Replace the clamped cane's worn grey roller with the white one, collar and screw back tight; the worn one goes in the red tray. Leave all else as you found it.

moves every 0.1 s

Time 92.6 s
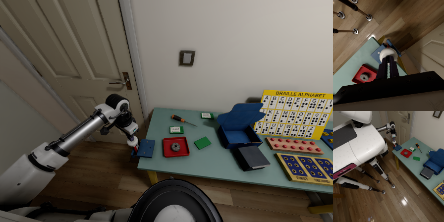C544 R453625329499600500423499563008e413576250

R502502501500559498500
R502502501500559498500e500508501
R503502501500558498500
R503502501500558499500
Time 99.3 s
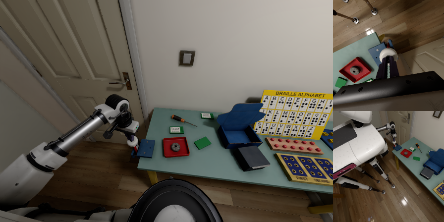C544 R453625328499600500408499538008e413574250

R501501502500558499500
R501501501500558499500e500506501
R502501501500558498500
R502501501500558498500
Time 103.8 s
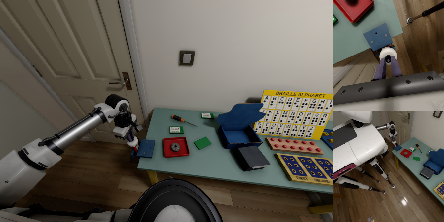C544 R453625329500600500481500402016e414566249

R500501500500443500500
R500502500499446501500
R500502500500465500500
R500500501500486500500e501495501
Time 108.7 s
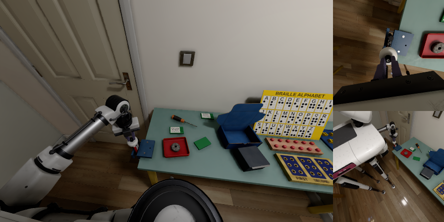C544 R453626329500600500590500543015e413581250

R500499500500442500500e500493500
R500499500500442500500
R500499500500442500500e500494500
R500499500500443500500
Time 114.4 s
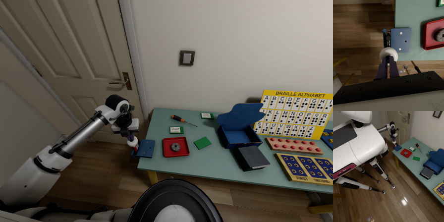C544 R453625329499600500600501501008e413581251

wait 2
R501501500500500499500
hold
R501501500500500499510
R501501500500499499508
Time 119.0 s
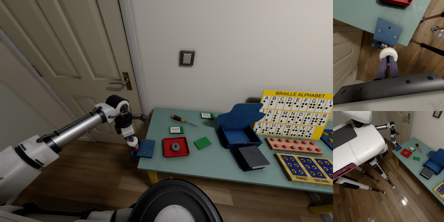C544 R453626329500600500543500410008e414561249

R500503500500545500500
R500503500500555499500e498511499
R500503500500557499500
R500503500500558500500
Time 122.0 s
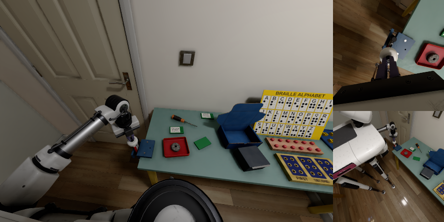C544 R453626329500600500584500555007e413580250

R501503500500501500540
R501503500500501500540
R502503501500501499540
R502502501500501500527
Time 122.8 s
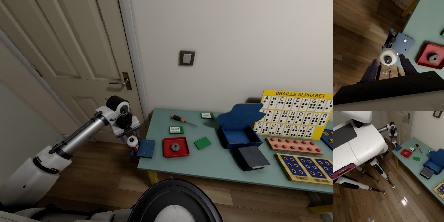C544 R453626329500600500584500554060e413580250

R500496500e499494501
R500491500
R500483500
R499476500
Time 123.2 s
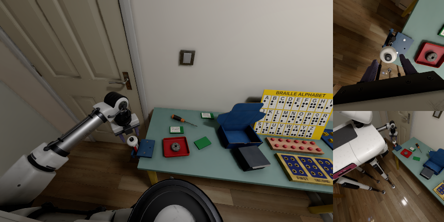C544 R453621329500600500584500554060e413577250

R499474500e501483502
R500477500e501476499
R500483500e502476499
R499490500e502482498
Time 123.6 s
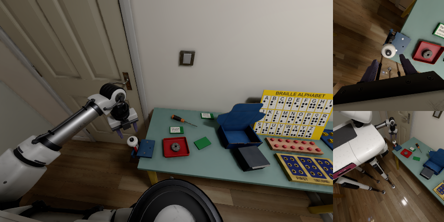C544 R453613329499600500584500554060e413569250

R499495500e501491498
Re501496500
R500500500
hold
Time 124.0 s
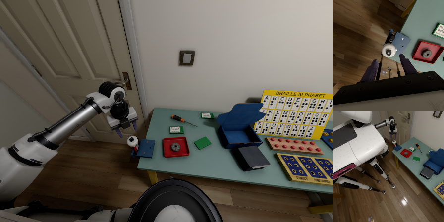C544 R453612329500600500584500554060e414566250

hold
hold
hold
hold
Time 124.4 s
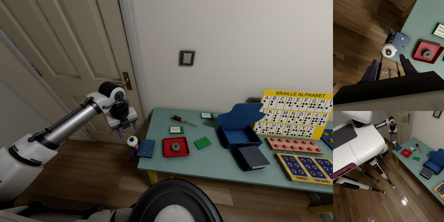C544 R453612329500600500584500554060e414566250

hold
hold
hold
hold
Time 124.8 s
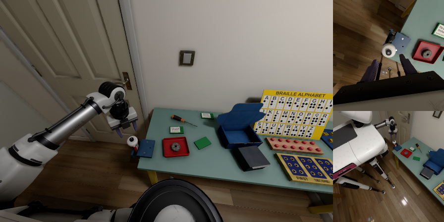C544 R453612329500600500584500554060e414566250

done
